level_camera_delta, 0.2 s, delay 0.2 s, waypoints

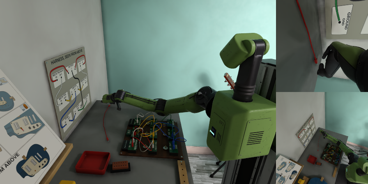R -230 587 1214, -1 62 79, -99 -10 7, 10, tips 17 29 106, 18 65 108, 7 44 74, -10 40 66. Base. Camera 1412, -1 38 92, 100 2 0

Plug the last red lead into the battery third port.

R501523500499500500499t500500500i500500500m500500500r500500500 B500500500
